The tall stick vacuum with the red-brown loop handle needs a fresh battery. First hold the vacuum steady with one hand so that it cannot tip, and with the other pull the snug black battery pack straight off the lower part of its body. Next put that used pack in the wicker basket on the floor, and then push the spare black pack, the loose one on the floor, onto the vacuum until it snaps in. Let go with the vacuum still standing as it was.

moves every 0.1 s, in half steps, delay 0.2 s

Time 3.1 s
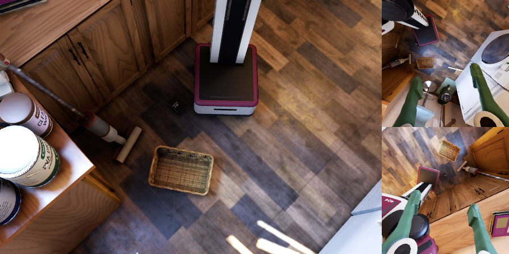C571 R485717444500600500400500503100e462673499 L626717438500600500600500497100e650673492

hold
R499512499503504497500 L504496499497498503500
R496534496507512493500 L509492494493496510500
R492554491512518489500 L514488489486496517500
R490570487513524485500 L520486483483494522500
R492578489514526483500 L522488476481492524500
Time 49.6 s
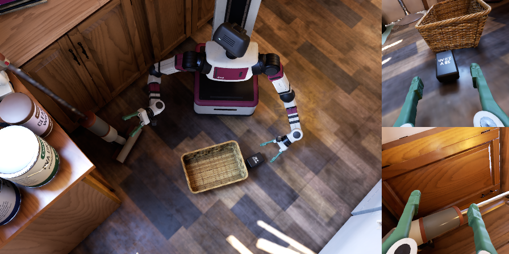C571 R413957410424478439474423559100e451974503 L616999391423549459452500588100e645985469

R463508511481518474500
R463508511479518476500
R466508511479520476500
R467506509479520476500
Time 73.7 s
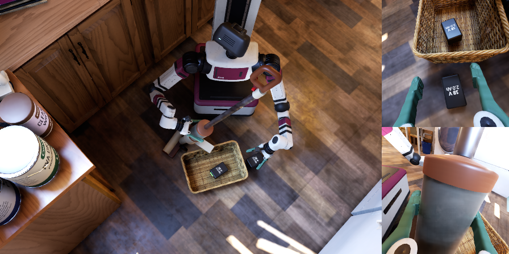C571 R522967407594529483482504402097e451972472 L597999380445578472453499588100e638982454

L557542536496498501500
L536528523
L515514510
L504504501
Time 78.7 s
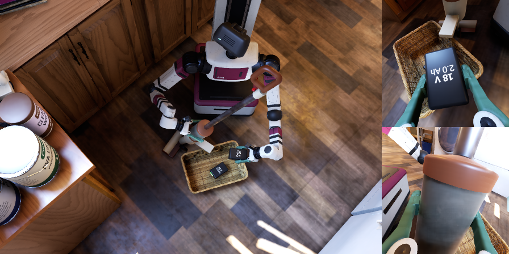C571 R522967407594529484482504402097e451972472 L563997382430570514520501598066e615970430

L416472520497534494500
L419472523496532493500
L429484524496528493500
L443500522497520494500
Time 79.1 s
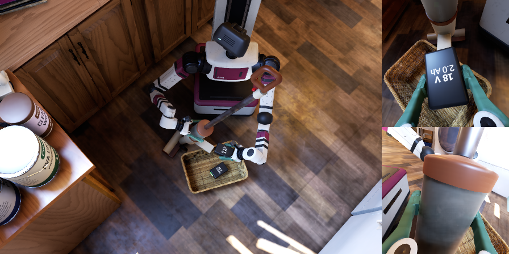C571 R522967407594529484482504402097e451972472 L544992387439573531546501589066e599960423

L463516516499510499500
L480524511
L490522507
L494516503
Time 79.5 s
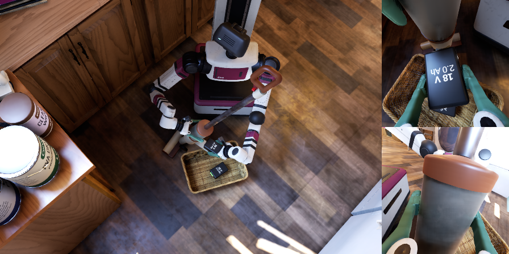C571 R522967407594529484482504402097e451972472 L533993391446576537557501582066e591958423

hold
L500502500
hold
hold
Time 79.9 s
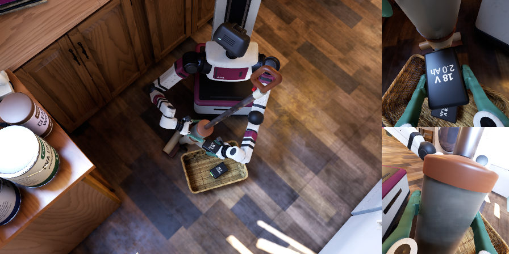C571 R522967407594529484482504402097e451972472 L532996392446576536557501582066e591958424

L500506500
L501512499
L501514499
L501512499
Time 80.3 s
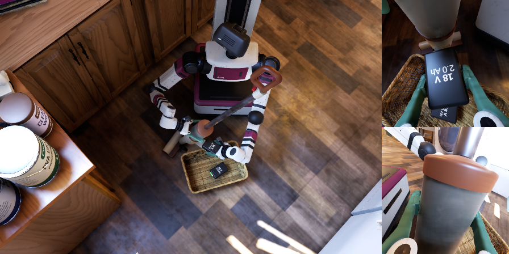C571 R522967407594529484482504402097e451972472 L532998392446575537557501582066e591958424

L500510500
L501510499
L503514497
L503518497
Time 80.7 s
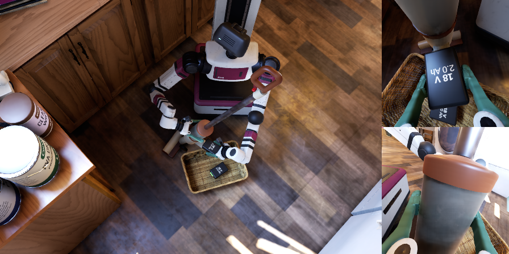C571 R522967407594529483481504402097e452972472 L532999392445575537557501582066e591958424

L503522497
L503524497
L503526497
L501528499
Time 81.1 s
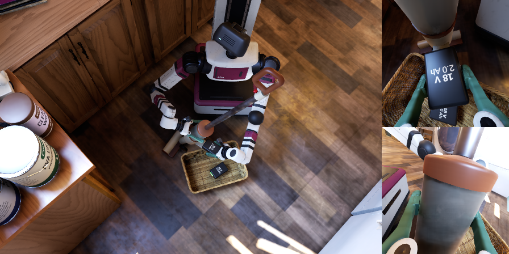C571 R522968407594529483481504402097e452973472 L532999392446575537557501582066e591957423

hold
L503526500
hold
R490506504500502503490
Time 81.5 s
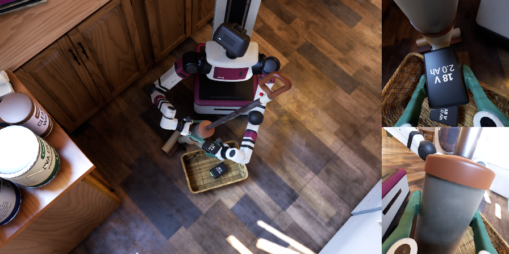C571 R522968407595528484482505402095e453973472 L531999392445575537558501582066e590958424

R490506504500500503490
R490506504501500501490
hold
L507508496
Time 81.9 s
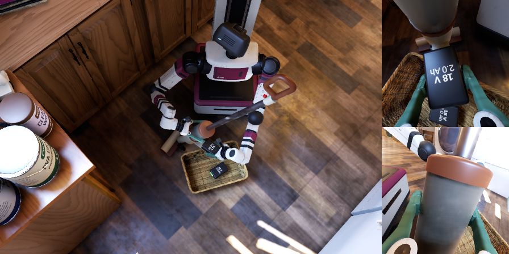C571 R522968407595528484482505402094e453974472 L531999392445575537558501582066e591958424

L504504496
L501500499500500500500
L501496499
L503492497
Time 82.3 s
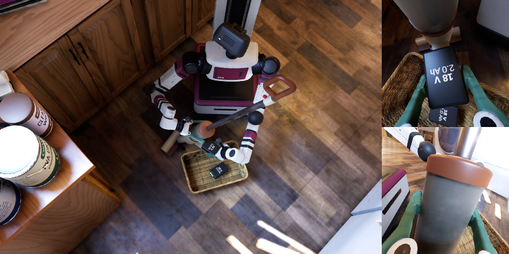C571 R522968407595528484482505402094e452973472 L531999392445575537558501582066e590958424

L503492497
hold
hold
L501496499500500500534
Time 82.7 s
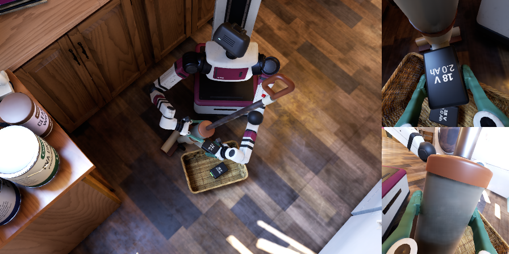C571 R522968407595528484482504402094e452973473 L531999392446575537558501582066e590958424

R494506503 L500498497
hold
L501498499
L504496499
L509488494
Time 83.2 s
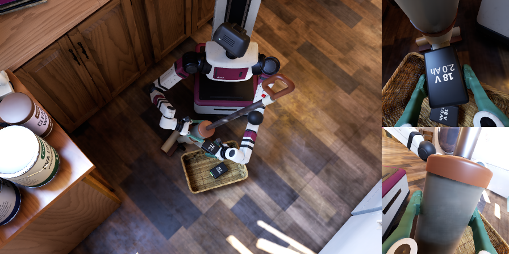C571 R522968407595528484482504402094e452973472 L531999392446575537558501582078e590958424

L516480490
R496506501 L523474486
L536468477
L544464471
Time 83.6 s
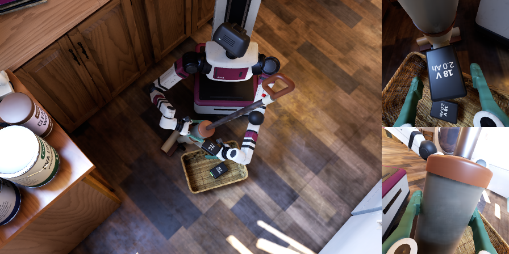C571 R522968407595528484482504402094e452973472 L534998390446575537558501582100e592956422

L544470471
L536478477
L520490486
hold
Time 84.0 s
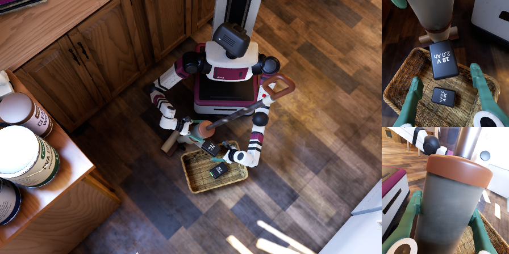C571 R522968407595528484482504402094e452973472 L543992384446575537558501582100e597949418

L500500500
hold
R494504503 L503498500
R494498503 L518488496
R494490503 L540474492
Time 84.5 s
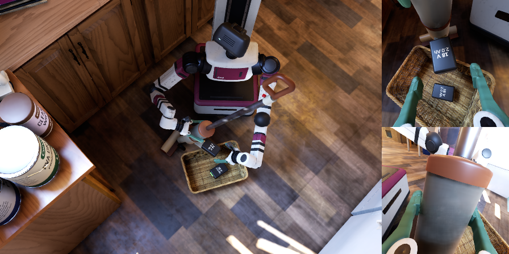C571 R522968407595528484482504402094e452973472 L544991383446575537558501582100e598949418

R496476501 L560460490
R499460496500504500500 L570454488
R499452479496514499500 L562458490
R498456463492522494500 L550466491
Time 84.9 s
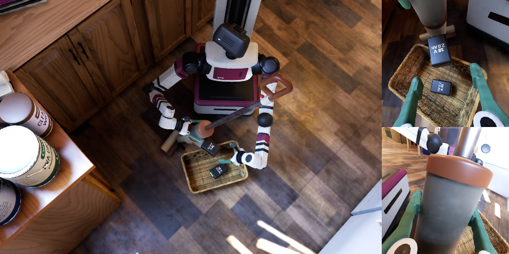C571 R521966407594528483481506402094e449970472 L554984381446575537557501582100e605948416

R494464459492526491500 L528482495
R487468460494530491500 L508494500
R478476466497530497500
R471480470499530501500
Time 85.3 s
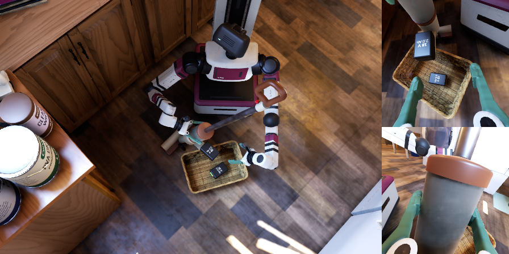C571 R520959399591523465463504407094e449970473 L563979379446575537557501582100e609946416

R467486474497530503500
R465488478497530503500
R464488480496530501500
R461488482496530501500
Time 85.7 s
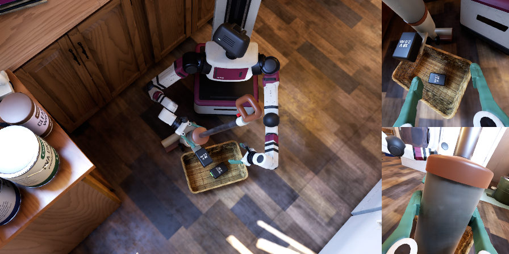C571 R513957392580523444442505419094e449971477 L563979379446575537558501582100e609945416

R459492487496530501500
R456492489496530501500
R455490491497530500500
R453490495497530503500
